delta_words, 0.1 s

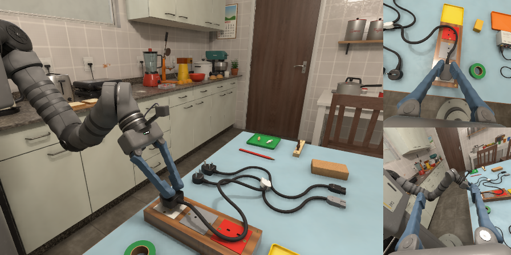R -317 29 221, 36 14 92, 90 19 -38, 124. L -46 294 420, 53 76 -36, -56 0 -83, 16. Camera 380, 0 33 94, 100 1 0

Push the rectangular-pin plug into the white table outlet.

R right 0 L right 1 down 16 tipaway 0
